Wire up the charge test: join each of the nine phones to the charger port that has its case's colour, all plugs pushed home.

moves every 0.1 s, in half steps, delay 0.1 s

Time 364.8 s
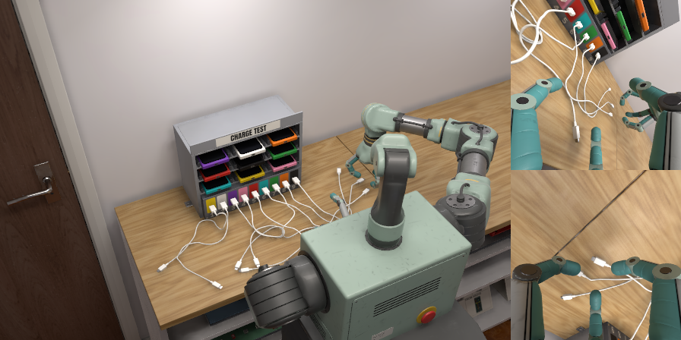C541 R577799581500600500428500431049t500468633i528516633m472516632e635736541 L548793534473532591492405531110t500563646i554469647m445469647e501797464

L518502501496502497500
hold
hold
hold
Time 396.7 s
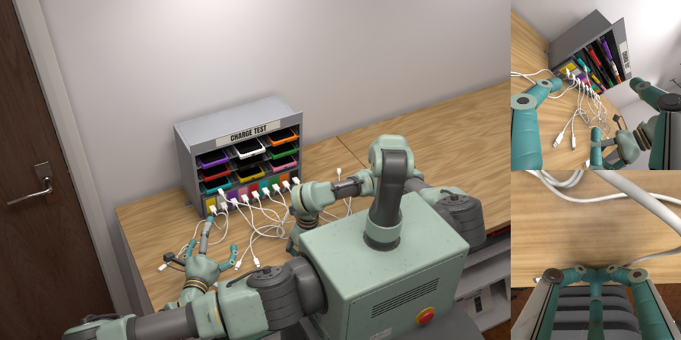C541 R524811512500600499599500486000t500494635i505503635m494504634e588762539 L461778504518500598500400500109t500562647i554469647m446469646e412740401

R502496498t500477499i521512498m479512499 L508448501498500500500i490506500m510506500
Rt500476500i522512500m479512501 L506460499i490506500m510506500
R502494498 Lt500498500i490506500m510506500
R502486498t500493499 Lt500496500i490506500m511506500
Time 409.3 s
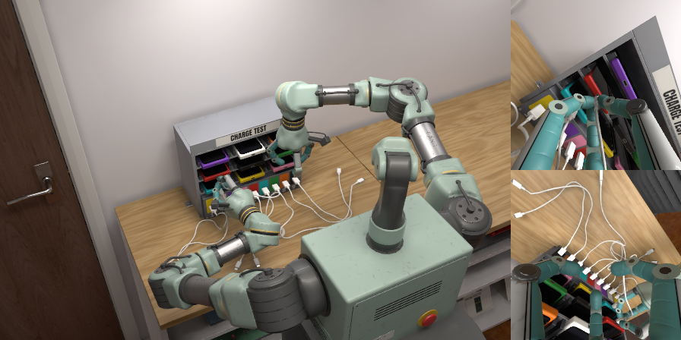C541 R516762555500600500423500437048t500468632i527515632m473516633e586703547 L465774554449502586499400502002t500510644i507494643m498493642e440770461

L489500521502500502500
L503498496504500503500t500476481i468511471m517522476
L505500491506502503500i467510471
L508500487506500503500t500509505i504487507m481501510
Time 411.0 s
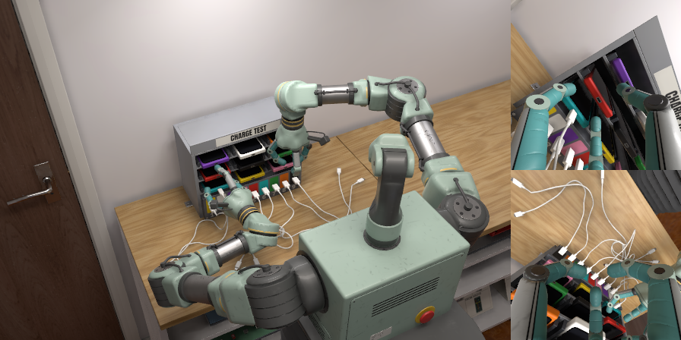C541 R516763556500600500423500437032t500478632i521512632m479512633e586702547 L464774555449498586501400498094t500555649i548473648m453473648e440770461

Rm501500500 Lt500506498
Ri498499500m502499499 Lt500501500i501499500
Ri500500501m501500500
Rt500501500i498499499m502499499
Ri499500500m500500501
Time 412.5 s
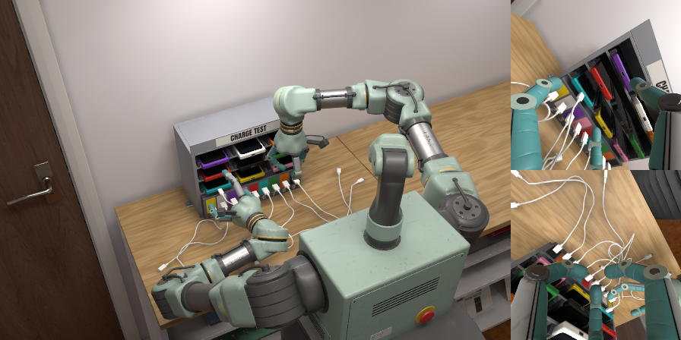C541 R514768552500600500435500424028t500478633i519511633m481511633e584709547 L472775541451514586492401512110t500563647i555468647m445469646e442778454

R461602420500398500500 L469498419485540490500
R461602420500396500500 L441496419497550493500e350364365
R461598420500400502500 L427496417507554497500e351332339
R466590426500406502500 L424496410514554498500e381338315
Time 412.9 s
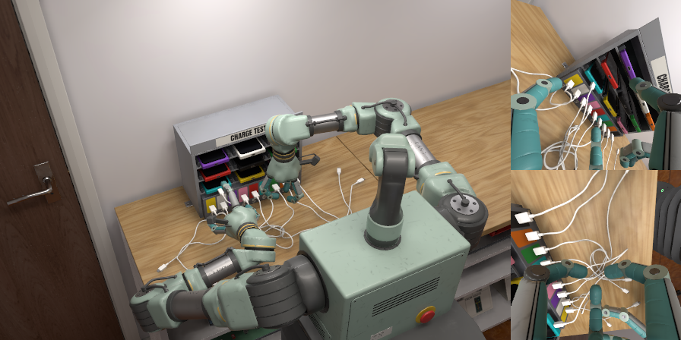C541 R509782542500600499477500403028t500478633i519511633m481511633e579720547 L469776531467524591490403522110t500563647i555468647m445469646e428769442

R469584431500412502500 L428496407520552501500
R476572442500426502500 L439498404522548503500
R482554457500444500500 L454500411521544505500e487438335
R488538470500460500500 L465502418521540505500e499452366
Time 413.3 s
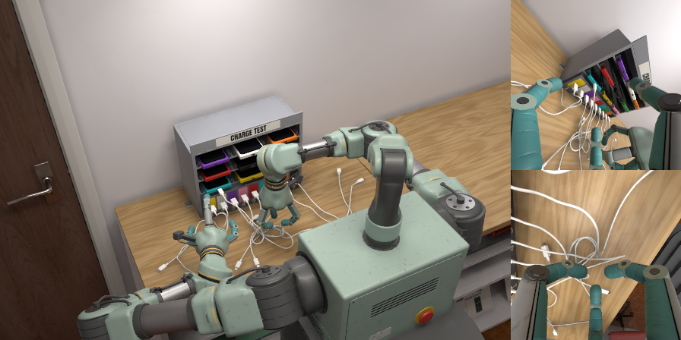C541 R503796531500600499526499403028t500478633i519511633m481511633e572735544 L458774517493514599495401514110t500563647i555468647m445469646e413747413

R493524481502474500500 L474504428520536505500
R498514488502484502500 L480504441517530507500
L490504456512522504500
L498500473508514503500
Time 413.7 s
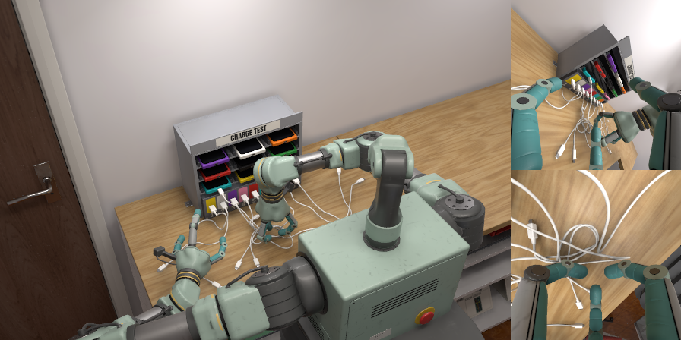C541 R501802527500600500544500410028t500478633i519511633m481511633e570741542 L452775504514502599499400502110t500563647i555468647m445469646e413739393

R502498500500500500500
hold
hold
hold
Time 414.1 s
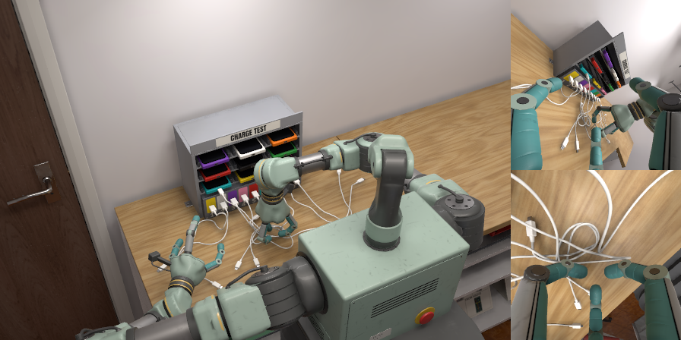C541 R501802527500600500545500411028t500478633i519511633m481511633e570741542 L452775502518500598500400500110t500563647i555468647m445469646e413738391

hold
R505516497t500501499i499499499m501500499
R507536497t500503498i496498498m504498498
R507548495t500503500i497498500m503498500
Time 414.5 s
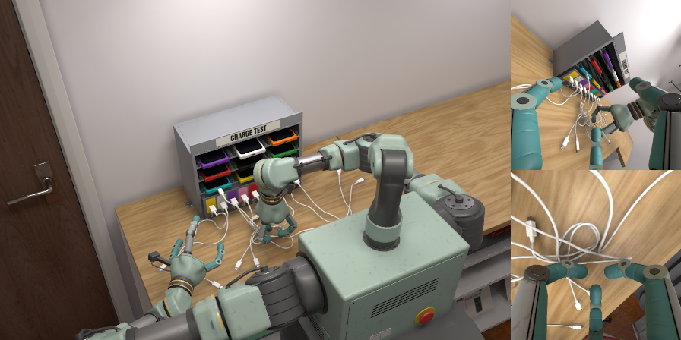C541 R501803527500600500545500411027t500479633i519511633m482511632e570741542 L452775502518500598500400500110t500563647i555468647m445469646e413738391

R507548497t500501499i498499499m502499499
R504540499t500503499i496498498m504498498
R504530499t500499500i499500500m501500500
R502518498t500502500i497498499m503498499
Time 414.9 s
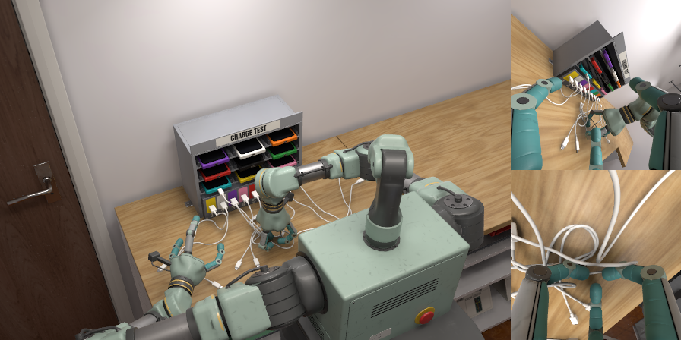C541 R502811526500600500545500410019t500482631i515509631m485509631e570747541 L452775502518500598500400500110t500563647i555468647m445469646e413738391

R502510498t500502501i500500502m500500502
Rt500501500i499499500m501499500
Rt500504499i496497498m504497498
Rt500506497i492495496m508495495
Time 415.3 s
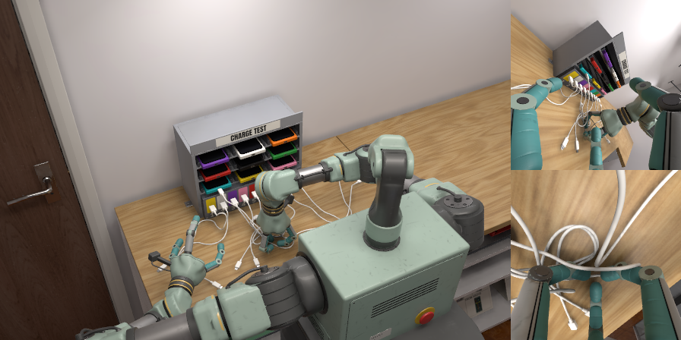C541 R502812526500600500545500410017t500483632i514508631m486508632e570749540 L452775502518500598500400500110t500563647i555468647m445469646e413738392

hold
Rt500498502i504502503m496502503
Ri506504504
hold
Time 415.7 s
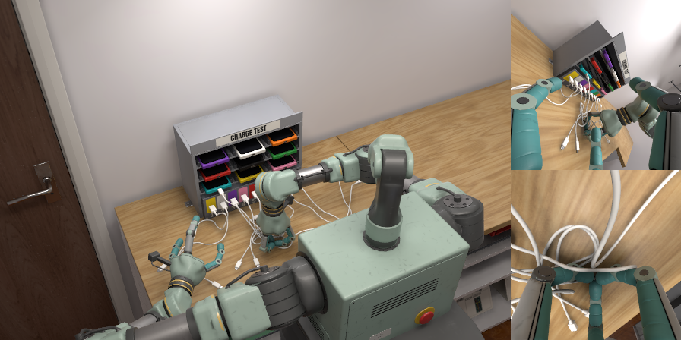C541 R502813526500600500545500410008t500486631i509505629m490505630e570749540 L452775502518500598500400500110t500563647i555468647m445469646e413738392

R504498499i505503504
Ri505503503
R502498498t500504500i500500503m504498500
Rt500505500i498499502
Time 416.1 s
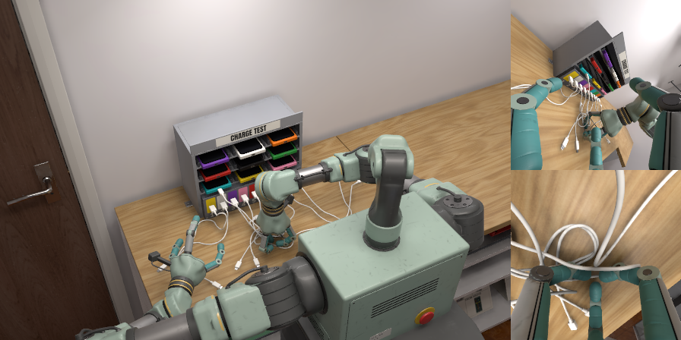C541 R502813526500600500545500410015t500484633i512507631m486508633e570749540 L452775502518500598500400500110t500563647i555468647m445469646e413738392

R504500499t500505500m505498500
Rt500505500i497498501m505498500
Rt500505500i497498501m505498500
Rt500505500i501500501m504497500
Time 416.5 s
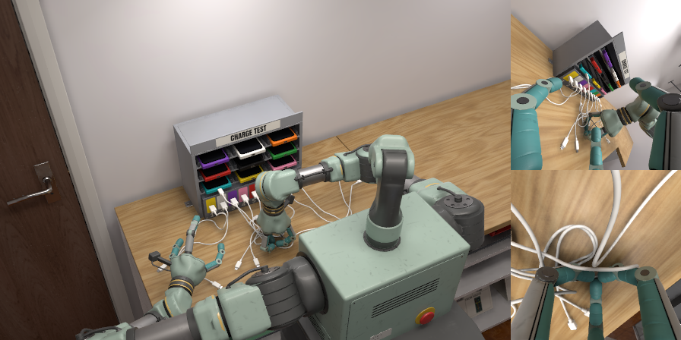C541 R502812526500600500545500410005t500490633i510506631m491505633e571749540 L452775502518500598500400500110t500563647i555468647m445469646e413738392

Rt500505500m504497500
Rt500506499i502501501m505497499
Rt500501499m503498499
Rt500505496i495497498m506495495
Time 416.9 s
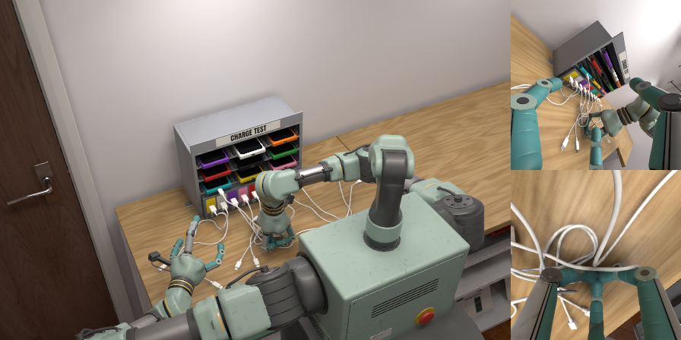C541 R502812526500600500545500410002t500493634i510506632m494505634e570749540 L452775502518500598500400500110t500563647i555468647m445469646e413738392

R502504498t500509493i490494493m512492490
Rt500513490i486492490m515490486
hold
hold
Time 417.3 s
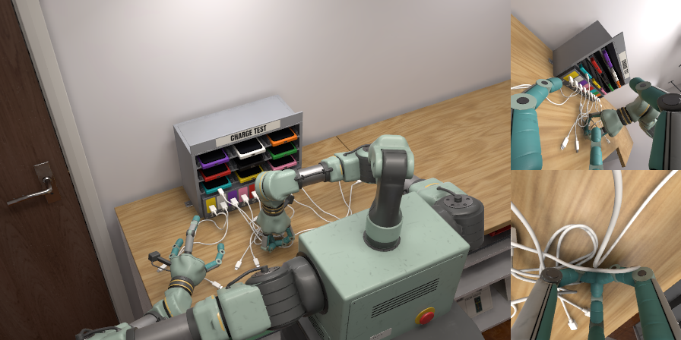C541 R502812526500600500545500410000t500494633i507504631m494505633e570749540 L452775502518500598500400500110t500563647i555468647m445469646e413738392

R503498496
R505492497
R507478493
R510462489
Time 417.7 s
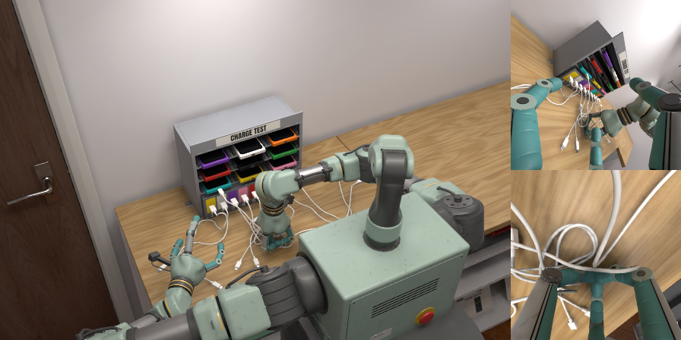C541 R502812526500600500545500410000t500494633i507504631m494505633e570749540 L452775502518500598500400500110t500563647i555468647m445469646e413738392

R514442484
R519426480
R522416477
R524410475500496500500
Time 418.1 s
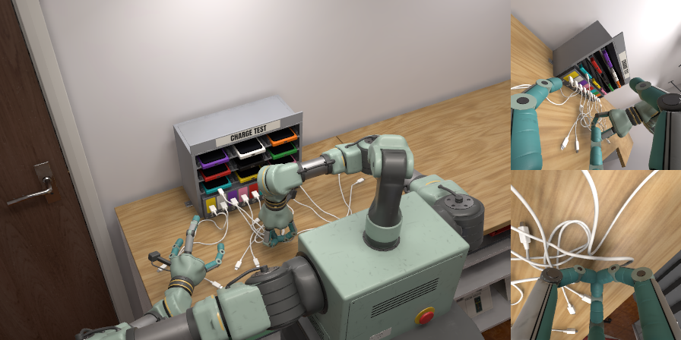C541 R504804524500600500545500410000t500494633i507504631m494505633e571743542 L452775502518500598500400500110t500563647i555468647m445469646e413738391

R526410473500486500500
R528412472500468500500
R533418470500444500500
R535424471500422500500e515464508
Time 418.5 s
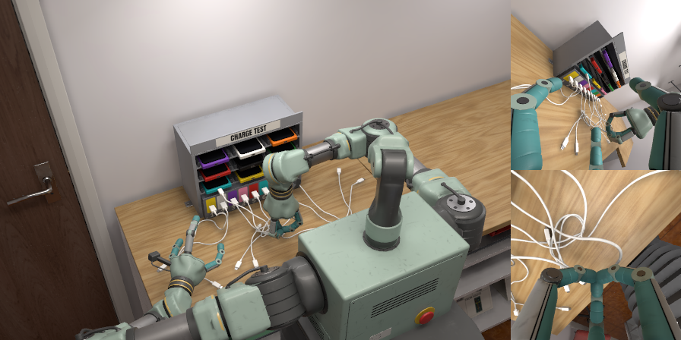C541 R507790520499600500553501415000t500494633i507504631m494505633e573732545 L452775502518500598500400500110t500563647i555468647m445469646e413738391

R537428471500408498500e513480506
R536436473500406498500e510486503
R529446478500420498500e508488503
R523462483500440500500e508486503
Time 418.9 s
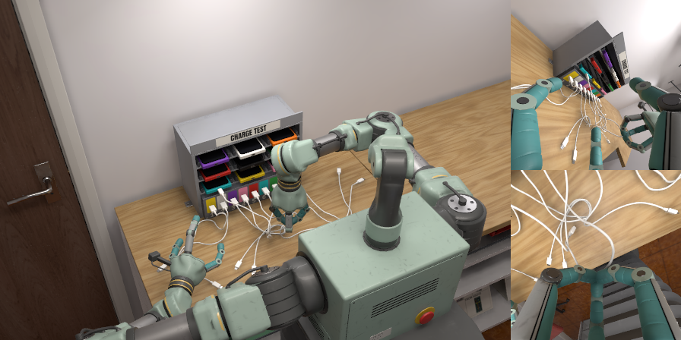C541 R512779515500600500586500449000t500494633i507504631m494505633e575727546 L452775502518500598500400500110t500563647i555468647m445469646e413738392

R514476488500464500500e500496500
Re500496500
hold
hold
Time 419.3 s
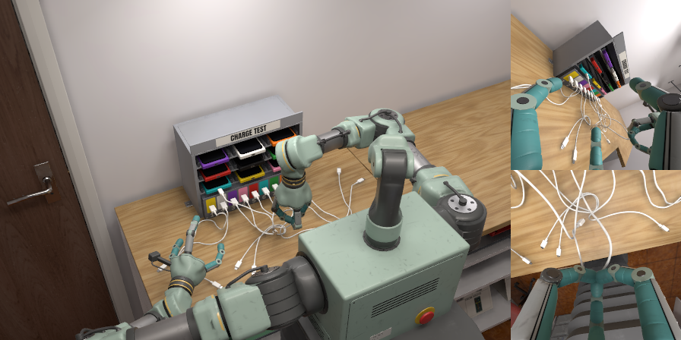C541 R514776514500600500595500468000t500494633i507504631m494505633e576725546 L452775502518500598500400500110t500563647i555468647m445469646e413738392

hold
hold
hold
hold
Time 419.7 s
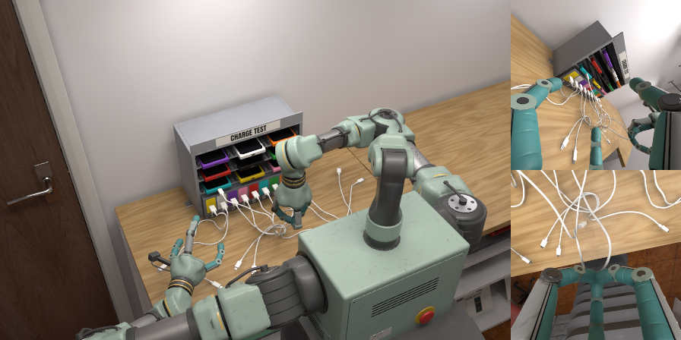C541 R514776514500600500595500468000t500494633i507504631m494505633e576725546 L452775502518500598500400500110t500563647i555468647m445469646e413738392

hold
R512498504
R521500509
R542504518
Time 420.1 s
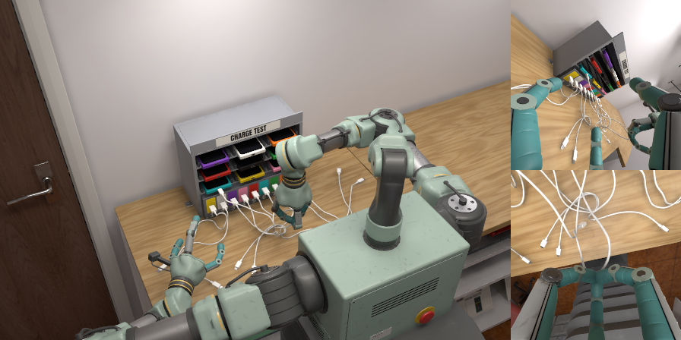C541 R515776514500600500595500468000t500494633i507504631m494505633e576725547 L452775502518500598500400500110t500563647i555468647m445469646e413738392

R559506527
R572510535
R579510540
R583510542
